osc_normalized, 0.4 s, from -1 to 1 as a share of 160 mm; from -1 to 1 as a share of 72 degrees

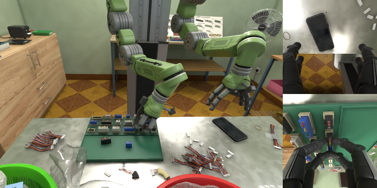R 514 -69 44, -1 -42 -91, 100 -1 0, 7, tips 18 -12 146, 18 11 145, -18 4 145, -18 -5 145. L 466 303 117, 0 0 -100, 0 -100 0, 126, tips 18 74 147, 18 -74 147, -18 -74 147, -18 74 147. Base. Camera 998 -104 490, -85 6 -51, 5 100 4

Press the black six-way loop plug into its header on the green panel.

[0.012, 0.018, 0.076, 0.000, 0.000, 0.000, 1.00, 0.000, 0.000, 0.000, 0.000, 0.000, 0.000, 0.000, 0.000, 0.000, 0.000, 0.000, 0.000, 0.004, -0.001, -0.002, 0.000, 0.000, 0.000, -1.00, 0.000, 0.000, 0.000, 0.000, 0.000, 0.000, 0.000, 0.000, 0.000, 0.000, 0.000, 0.000, 0.000, 0.000, 0.000]
